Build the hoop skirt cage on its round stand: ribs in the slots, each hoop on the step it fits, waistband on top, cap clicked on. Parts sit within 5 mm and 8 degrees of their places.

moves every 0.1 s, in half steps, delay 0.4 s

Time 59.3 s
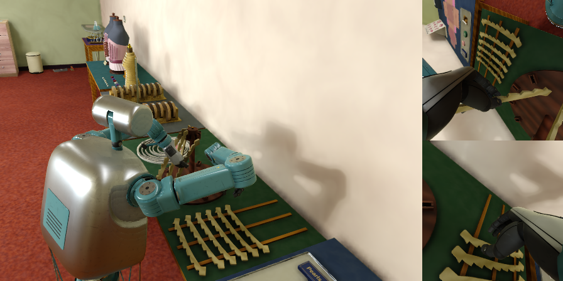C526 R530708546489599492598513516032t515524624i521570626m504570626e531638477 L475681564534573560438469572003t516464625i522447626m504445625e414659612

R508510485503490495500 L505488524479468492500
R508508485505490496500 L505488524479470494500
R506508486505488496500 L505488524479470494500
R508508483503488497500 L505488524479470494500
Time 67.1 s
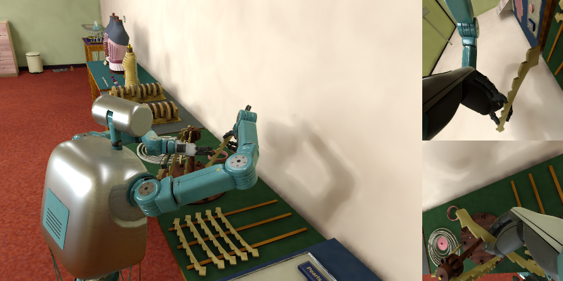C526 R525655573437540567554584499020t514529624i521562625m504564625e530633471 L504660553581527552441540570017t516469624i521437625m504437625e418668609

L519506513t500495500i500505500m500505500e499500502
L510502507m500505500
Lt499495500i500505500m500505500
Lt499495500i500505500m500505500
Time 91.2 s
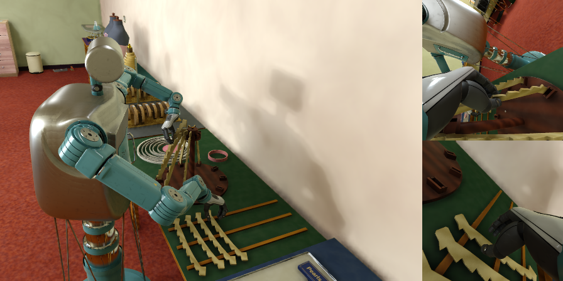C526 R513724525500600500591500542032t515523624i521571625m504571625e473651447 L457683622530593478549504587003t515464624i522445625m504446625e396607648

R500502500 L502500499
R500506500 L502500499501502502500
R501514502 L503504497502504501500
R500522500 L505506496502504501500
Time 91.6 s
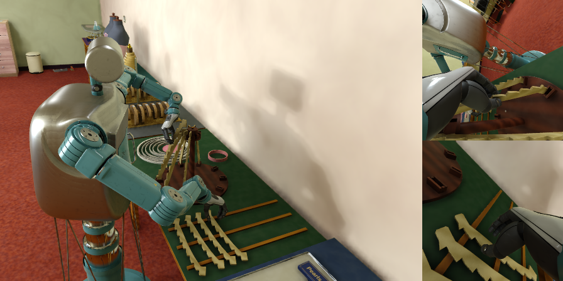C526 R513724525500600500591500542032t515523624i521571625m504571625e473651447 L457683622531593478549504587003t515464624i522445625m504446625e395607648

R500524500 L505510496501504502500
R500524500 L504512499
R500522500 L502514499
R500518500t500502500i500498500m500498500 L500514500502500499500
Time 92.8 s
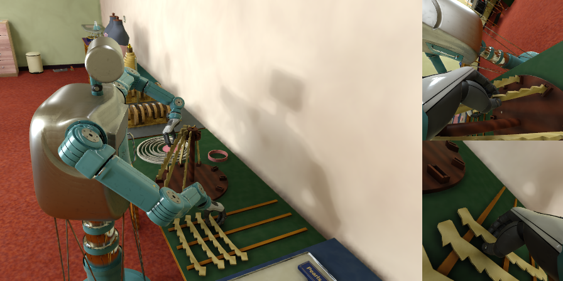C526 R513732525500600500591500542023t515528624i521565625m504566625e471655450 L458690622529593479552503585003t515464624i522445625m504446625e400610648

Rt502517495i500490497m500495499
hold
Rt501516495i499488496m501493498 Lt500498500m500501500
R500496500 Lt500499500i500501500m500501500
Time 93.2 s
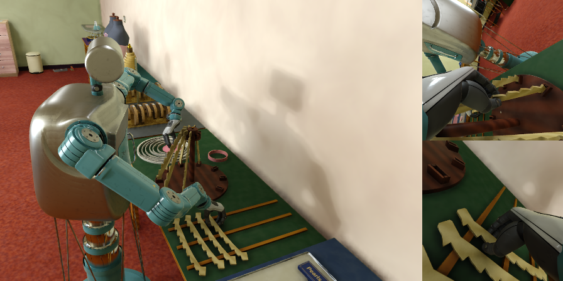C526 R513732525500600500591500542021t515529624i521564625m504566625e471655450 L458691622529593479552503585003t515464624i522445625m504446625e400610648

R500490500 L500498500t500501500i500499500m500499500
R500474500 L498496501t500501500i500498500m500498500
R502460499 L498496501t500502500i500498500m500497500
R502450501502502501500 L498494501t500503500i500497500m500497500
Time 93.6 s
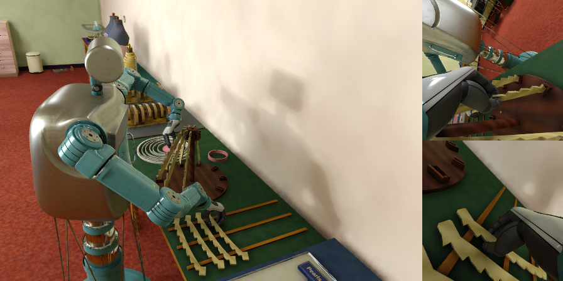C526 R513732525500600500591500542020t515530624i521564625m504565625e471655450 L458691622529593479552503585004t515464624i522445625m504446625e400610648

R505444503503504503500 L496488501t500505500i500494500m500493500
R511438503508510506500 L489470505t500503500
R520434505514516511500 L486454508m500496500
R523434508517520514500 L486440508498502499500
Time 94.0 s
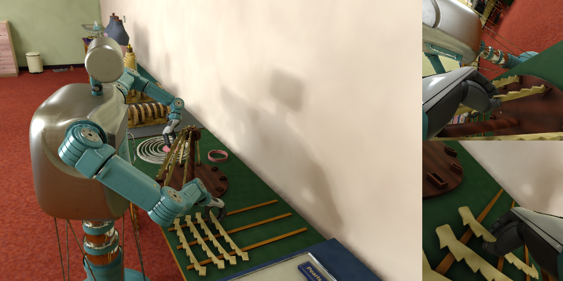C526 R513724525500600501591500542020t515530624i520564625m505565625e473651447 L458690622529593479552503585008t515466624i522443625m504443625e400610648

R528432509520522517500 L493430506
R529432508522522517500 L506420500494504495500i499499500
R529432508522522517500 L521412492490506493500
R528432509522522517500 L531408487489508491500
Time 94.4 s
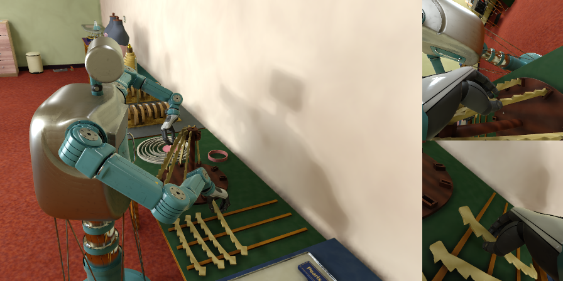C526 R516711526493599510595503532020t515530624i520564625m505565625e476646444 L455681623529593478553503585016t515469624i522438625m504437625e394606647

R528432509522524517500 L537406485488508489500
R528432509522524517500 L539414476485504486500
R528432509522524517500 L542428465485500484500
R527434507520522517500 L545450449486492479500
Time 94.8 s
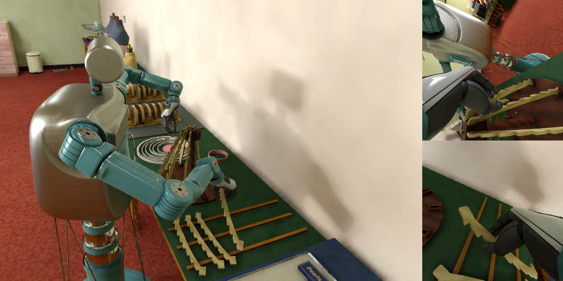C526 R522696529484595528598512518020t515530624i520564625m505565625e479641443 L459663622533590472556505583017t515469624i521437625m504437625e392604647

R528434509520522517500e506488507 L550470435484486475500
R526432509521524515500 L549480427484482473500
R526434509522524517500 L550484423484480473500
R526434509522522517500 L552486420484480473500
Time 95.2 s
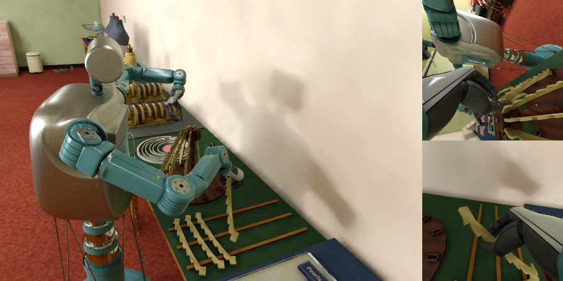C526 R528681531478587545597523503020t515530624i520564625m505565625e481637443 L468647614544582463557506582017t515469624i521437625m504437625e395604647

R526434509522522517500 L552488420483480472500
R526434509522524517500 L552488420483478472500
R525434507521524515500 L552486420481478472500
R525434507521522515500 L552486420483480472500
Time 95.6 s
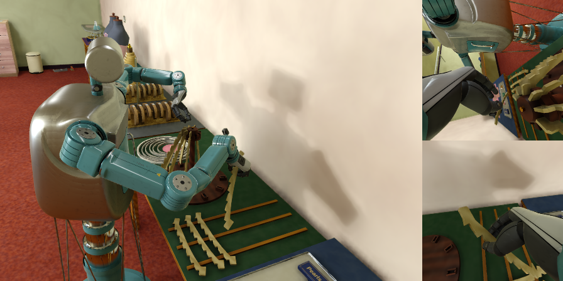C526 R533666534478575562593535491020t515530624i520564625m505565625e482634444 L480642598563568462546506588017t515469624i521437625m504437625e395604647

R526434509522522517500t503516495i500489497m499493497 L552488420483480472500
R526434511520524517500 L553488420483480472500
R524436510520524517500 L553488420484480473500
R524434510522522517500 L553488418484480473500
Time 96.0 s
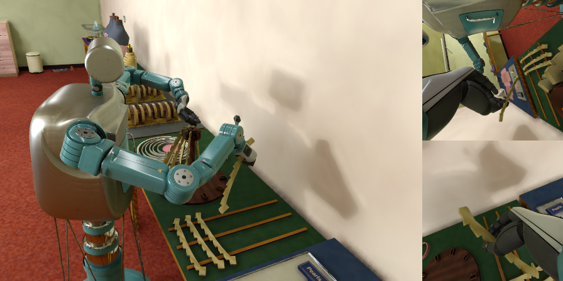C526 R539651536481562576586548482020t515530624i520564625m505565625e484630446 L492638581580549466534509594017t515469624i521437625m504437625e399606648

R524434510522522517500 L553488418483480472500
R524434512522524517500 L555488417483478472500e594550472
R524434512522524517500 L553488420484478473500
R523438508519522515500 L550484423486482473500
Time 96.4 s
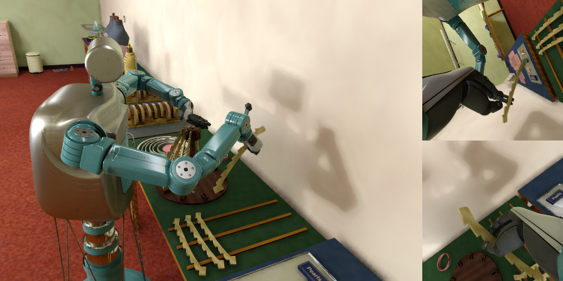C526 R544637539488547588575562477019t516530624i521564625m503564625e486625450 L504634564592528474523515596017t515469624i521437625m504437625e412613647

R519446507516518512500 L542490431487484477500
R512464507513514509500 L530494452491488484500
R506480505507508504500t501516495m501494498 L515498475495492491500
R502492501 L506500492
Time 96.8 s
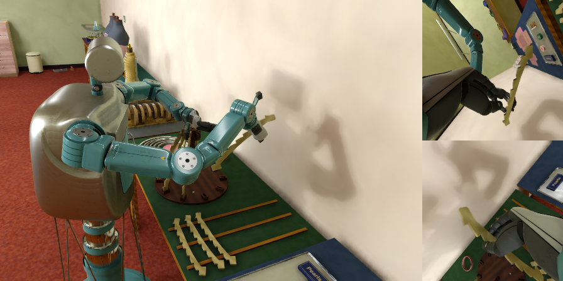C526 R550622541499532595563574476019t516530624i521564625m503564625e487618455 L515630548599507486512523597017t515469624i521437625m504437625e433624639

hold
hold
L504502499
L511502501502502499500
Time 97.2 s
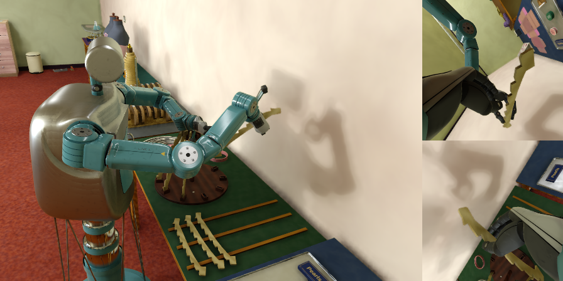C526 R552617542504526596558578476019t516530624i521564625m504564625e487616456 L520629541600498492508526596017t515469624i521437625m504437625e440629633

L523504501503502497500
L537508504505502496500
L542506502
L542504500502502499500
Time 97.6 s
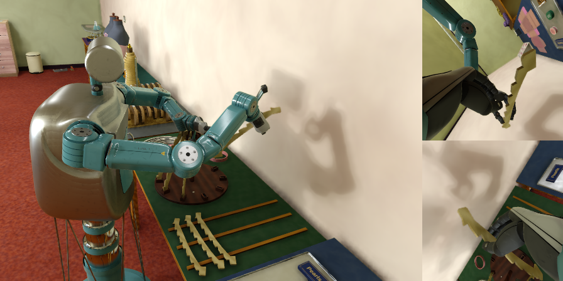C526 R552617542504526596558578476020t516530624i521564625m504564625e487616456 L521630541600498491509526596017t515469624i521437625m504437625e441629633

L539500499
R500500500501500502500 L535500498t500497500i500503500m500503500
L522500498t500495500i500505500m500505500
L513500500t500495500i500505500m500505500
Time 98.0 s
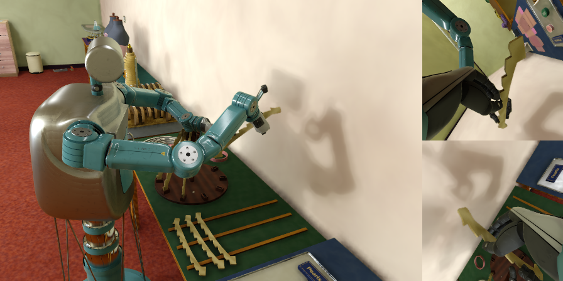C526 R552617542504526596558578476020t516530624i521564625m504564625e487616456 L529631542599497490511523597017t515469624i521437625m504437625e444631630

Lt500495500i500506500m500505500
Lt500496500i500506500m500505500
Lt500496500i500506500m500505500
Lt500499500m500501500
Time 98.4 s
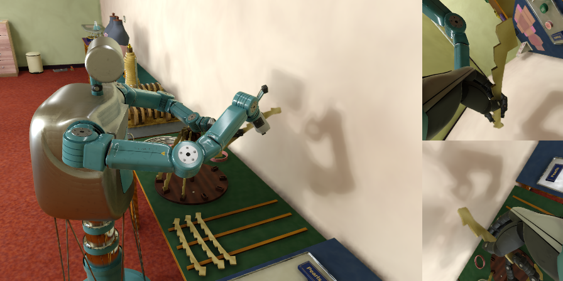C526 R552617542504526596558578476020t516530624i521564625m504564625e487616456 L535631542599497490511523597009t515466624i521441626m504442625e446632628

Lt500497499i500502499m500501499
hold
Rt500512497i500492498m500495499
Rt500504499i500497499m500498499 Li500501499
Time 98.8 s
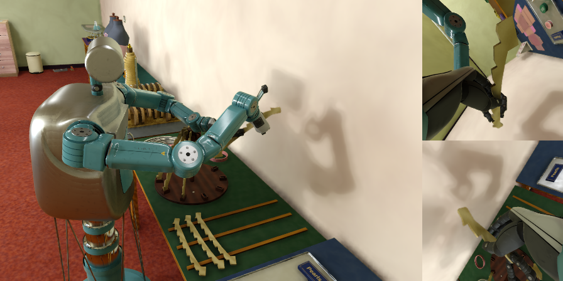C526 R552617542504526596558578476020t516530624i521563625m504565625e487616456 L535631542599497490511523597003t515464625i521446626m504445626e446632628

R499500498t500499500i500501500m500501500
R501500496t500499500i500501500
R501500496t500499500i500502500m500502500
R500498494t500498500i500502500m500503500
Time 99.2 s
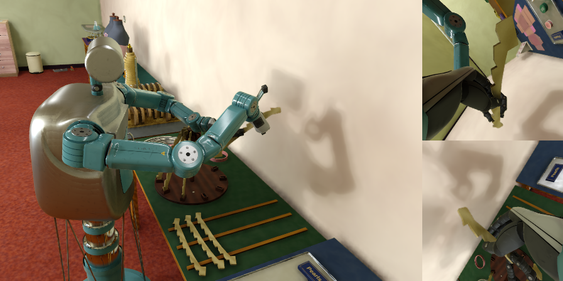C526 R552617542504526596558578477020t515529624i521564626m504565625e487616456 L535631542599497490511523597003t515464625i521445626m504445626e446632628

R499496488t500495500i500507500m500506500
R498492471t500491500i500509500m500508500e499510482
R495492456499498498500t500498500i500502500m500501500
R491504455494494495500i500499500 L501500502501500502500
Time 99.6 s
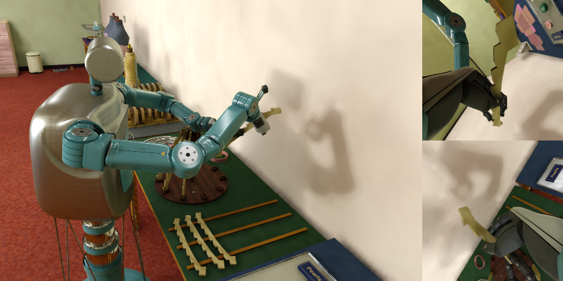C526 R552617541504526596558578476025t515527624i521566626m504567625e487616456 L535631542599497490511523597003t515463625i521445625m504445626e446632628

R485520463490490493500 L504504507498500507500
R479540477485484490500t500501500m500499500 L511510522494498516500
R474554489481480487500 L515516535492496523500
R471558494481478485500 L519520542492496529500
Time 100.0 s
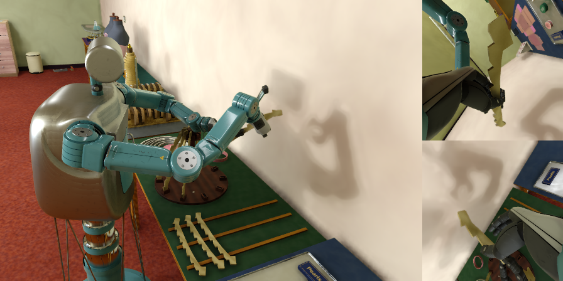C526 R551616533503527596559577476034t515522624i521571626m504571625e487618450 L535631542599497490511523597003t515463625i521445625m504445626e446632628

R471560494481478485500 L522524546491496534500
R471560494481478485500 L522524548490496536500
R469560494478478483500 L522524548490496536500
R471558494478478483500 L522524548490494536500e503444510
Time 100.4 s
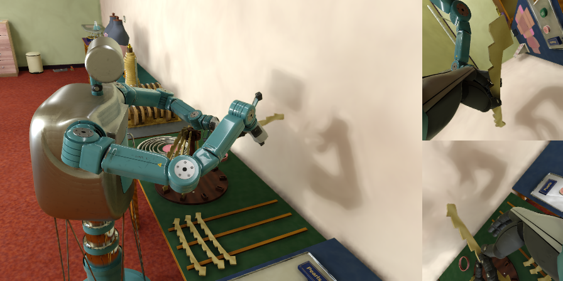C526 R545627530494540592569568476032t515523624i521570626m504570625e486623444 L537635548599513491505529596003t515463625i521445625m504445626e445627631

R469560494481478485500 L522524548489494534500e507442504
R471560494481478485500 L520522548489494534500
R469560494479478485500 L519524549490496536500
R470560496479478485500 L505526553492496536500
